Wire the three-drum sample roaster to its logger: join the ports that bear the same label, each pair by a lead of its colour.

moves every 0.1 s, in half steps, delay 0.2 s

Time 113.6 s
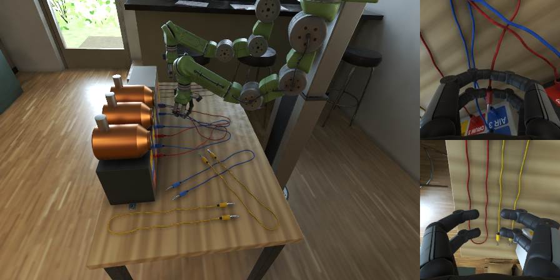C542 R455645554501600501524500403033t518476631i518525630m482524631r482475630e529600544 L478653468496600501461499408000t517506629i518496630m482488629r482511629e553613448

L484478588500454497500
L480500594502454499500
L474516583500460500500
L470524566500468500500
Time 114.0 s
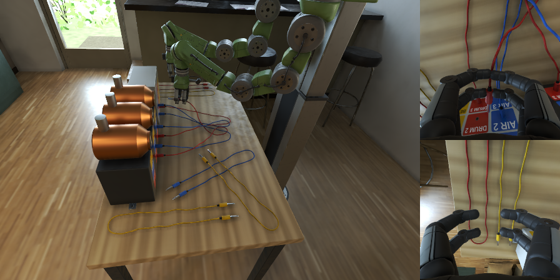C542 R455645554501600501524500403033t518476631i518525630m482524631r482475630e529600544 L474646487498600500499500400000t517507629i518495631m482488629r482511629e543607458

L465520536501480502500
L464514510503490503500
L473508497
L485502495
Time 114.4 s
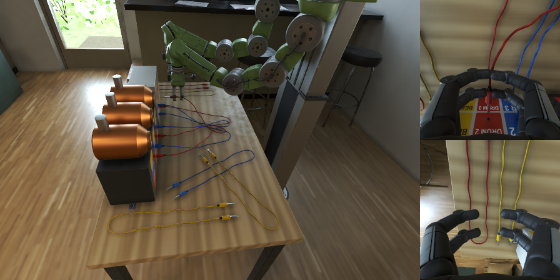C542 R455645554501600500524500403033t518476631i518525630m482524631r482475630e529600544 L467650496499600498515499401000t517507630i518495631m482488629r482511629e537605464

L496500495
hold
hold
hold
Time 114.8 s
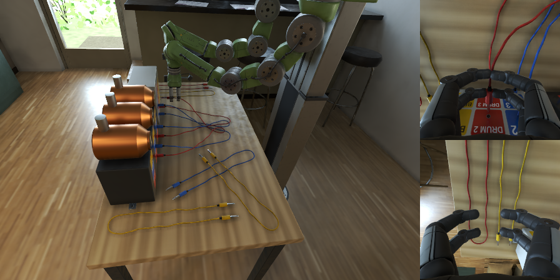C542 R455645554501600500524500403033t518476631i518525630m482524631r482475630e529600544 L464651496498600499515500401000t517507630i518495631m482488629r482511629e534604464

L499498498
L495496497502500499500
L492496497
L492496497
L492496497
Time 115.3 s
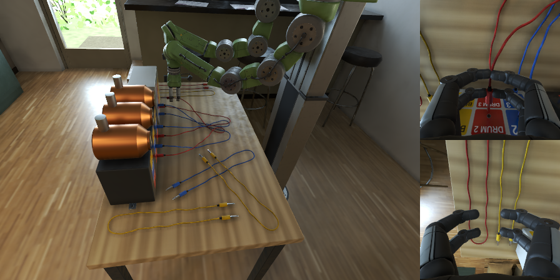C542 R455645554501600500524500403033t518476631i518525630m482524631r482475630e529600544 L463651496498600500515500401000t517507630i518495631m482488629r482511629e534604464

L490496495500500500500
L490498495
L490498498
L490498498
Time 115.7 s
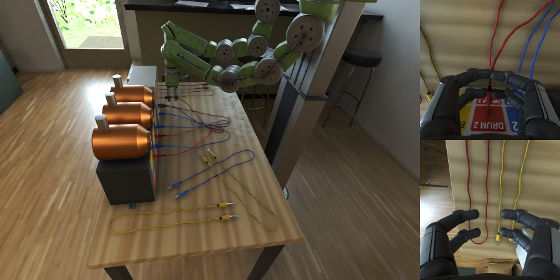C542 R455645554501600500524500403033t518476631i518525630m482524631r482475630e529600544 L461650495499600500515500401000t517507630i518495631m482488629r482511629e532602464

L492498497
L495496497
hold
L503498497
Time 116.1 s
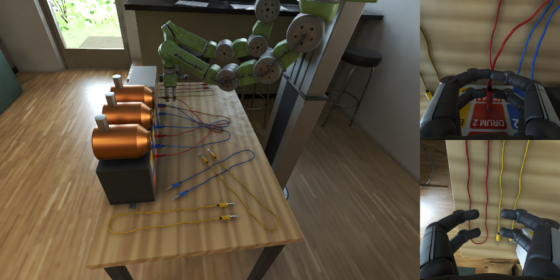C542 R455645554501600500524500403033t518476631i518525630m482524631r482475630e529600544 L458650495499600500515500401000t517507630i518495631m482488629r482511629e529601465

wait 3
L499498498
L495496497
L492496497
L489498496500502503500
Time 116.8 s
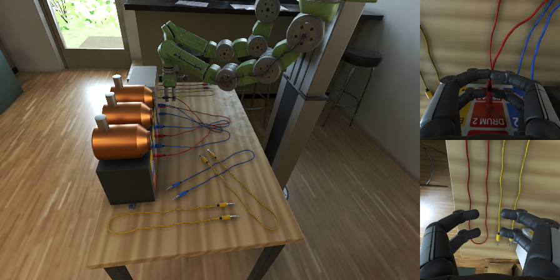C542 R455645554501600500524500403033t518476631i518525630m482524631r482475630e529600544 L458650495499600500515500401000t517507630i518495631m482488629r482511629e529601465

L487498498500502506500
L489498496500500506500
L489496496500500506500
L486496496500500506500
